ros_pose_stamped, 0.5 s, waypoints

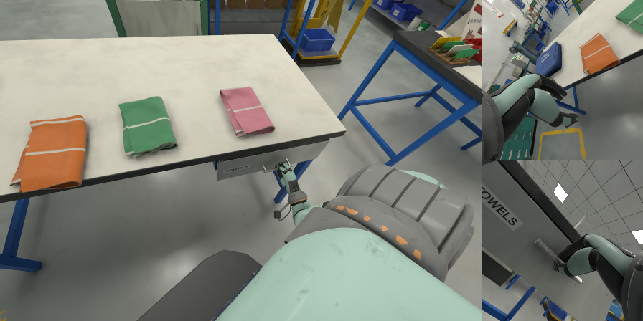R 280 -473 694, 80 -37 -47, 43 -20 88, 0, tips 13 36 104, 18 45 105, 4 45 104. L 431 238 1003, 0 0 -100, -100 0 0, 40, tips 13 -13 104, 18 -65 105, 3 -66 105. Base. Head -43 49. Camera 141 -55 1307, 34 -45 -83, -67 -73 12
right_pose: {position: {x: 0.2799, y: -0.4726, z: 0.6944}, orientation: {x: 0.723, y: 0.461, z: 0.277, w: 0.434}}
right_gripper: {position: 0.0000}
right_thumb: {thumb_x: 0.0128, thumb_y: 0.0356, thumb_z: 0.1042}
right_index: {index_x: 0.0179, index_y: 0.0448, index_z: 0.1053}
right_middle: {middle_x: 0.0043, middle_y: 0.0445, middle_z: 0.1044}
left_pose: {position: {x: 0.4309, y: 0.2380, z: 1.0026}, orientation: {x: 0.706, y: -0.708, z: 0.000, w: 0.001}}
left_gripper: {position: 0.0399}
left_thumb: {thumb_x: 0.0127, thumb_y: -0.0129, thumb_z: 0.1043}
left_index: {index_x: 0.0175, index_y: -0.0652, index_z: 0.1050}
left_middle: {middle_x: 0.0034, middle_y: -0.0657, middle_z: 0.1051}
base: {forward: 0.0000, left: 0.0000, turn_left: 0.000}
head: {pan: -0.751, tilt: 0.851}

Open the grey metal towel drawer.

right_pose: {position: {x: 0.1169, y: -0.3974, z: 0.6959}, orientation: {x: 0.723, y: 0.461, z: 0.277, w: 0.434}}
right_thumb: {thumb_x: 0.0180, thumb_y: 0.0619, thumb_z: 0.0912}
right_index: {index_x: 0.0158, index_y: 0.0274, index_z: 0.0963}
right_middle: {middle_x: 0.0033, middle_y: 0.0393, middle_z: 0.1022}
left_pose: {position: {x: 0.4303, y: 0.2387, z: 1.0026}, orientation: {x: 0.706, y: -0.708, z: 0.001, w: 0.001}}
left_gripper: {position: 0.0400}
left_thumb: {thumb_x: 0.0131, thumb_y: -0.0125, thumb_z: 0.1047}
left_index: {index_x: 0.0178, index_y: -0.0661, index_z: 0.1056}
left_middle: {middle_x: 0.0035, middle_y: -0.0660, middle_z: 0.1048}
head: {pan: -0.749, tilt: 0.851}
